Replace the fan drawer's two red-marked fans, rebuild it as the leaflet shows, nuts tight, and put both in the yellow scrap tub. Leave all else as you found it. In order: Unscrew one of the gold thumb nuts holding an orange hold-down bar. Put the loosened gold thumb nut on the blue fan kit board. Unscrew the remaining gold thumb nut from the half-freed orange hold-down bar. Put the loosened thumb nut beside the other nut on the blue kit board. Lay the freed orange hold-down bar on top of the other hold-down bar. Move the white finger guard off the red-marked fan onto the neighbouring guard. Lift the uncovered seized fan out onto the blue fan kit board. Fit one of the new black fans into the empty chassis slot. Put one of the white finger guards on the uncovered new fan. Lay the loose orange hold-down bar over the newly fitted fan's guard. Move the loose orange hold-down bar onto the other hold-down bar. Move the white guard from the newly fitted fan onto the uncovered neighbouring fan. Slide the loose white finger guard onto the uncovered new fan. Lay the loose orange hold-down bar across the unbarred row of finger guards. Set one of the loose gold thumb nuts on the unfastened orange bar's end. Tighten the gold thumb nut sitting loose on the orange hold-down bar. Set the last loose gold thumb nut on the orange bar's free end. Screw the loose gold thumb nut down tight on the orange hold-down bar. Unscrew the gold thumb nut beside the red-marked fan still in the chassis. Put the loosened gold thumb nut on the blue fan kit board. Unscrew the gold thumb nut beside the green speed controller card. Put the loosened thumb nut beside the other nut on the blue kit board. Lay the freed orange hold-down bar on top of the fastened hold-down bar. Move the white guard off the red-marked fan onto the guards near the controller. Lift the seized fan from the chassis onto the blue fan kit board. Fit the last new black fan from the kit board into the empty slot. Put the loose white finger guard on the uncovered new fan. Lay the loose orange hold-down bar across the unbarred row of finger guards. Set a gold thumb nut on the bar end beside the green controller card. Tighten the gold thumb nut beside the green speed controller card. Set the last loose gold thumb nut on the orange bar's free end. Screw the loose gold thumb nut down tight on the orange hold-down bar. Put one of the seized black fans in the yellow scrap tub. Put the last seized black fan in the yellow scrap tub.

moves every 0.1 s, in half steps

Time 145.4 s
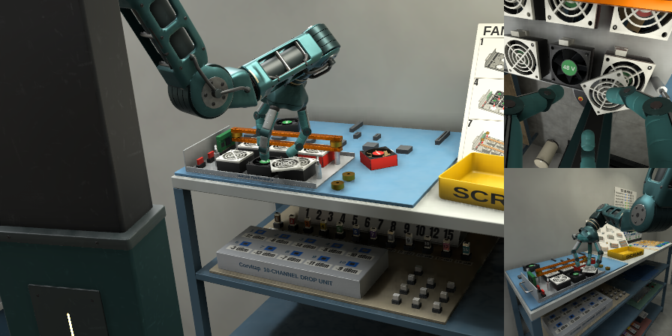C521 R499624600474597502562518423065t500458653i530517653m460523652e471577546

R492500506544420461500
R488500504551420441500
R488500504553420430500
R488502504547422429500
R491502504537422434500
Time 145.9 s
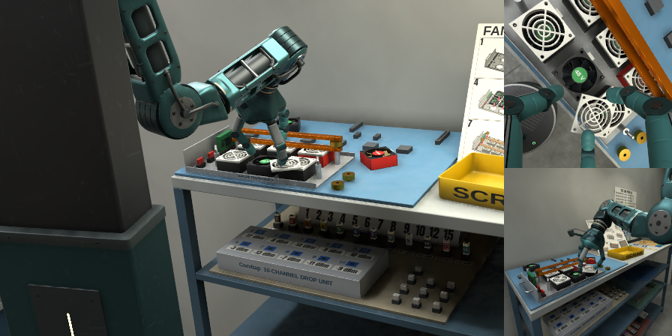C521 R498624602511593536598495482065t500458653i530517653m460523652e458582538

R495502506526424440500
R497502510516426447500
R495502511508428450500
R494500509503430453500
R493498507498432457500
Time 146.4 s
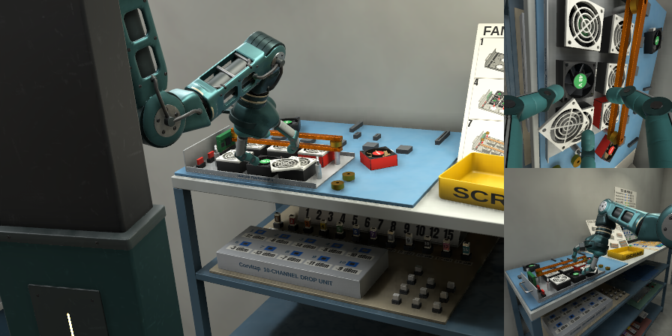C521 R497624605519577561571446545065t500458653i530517653m460523652e450583533

R496498508494432460500
R497500510489434464500
R497500510487434465500
R495500511484434467500
R495498511481432470500
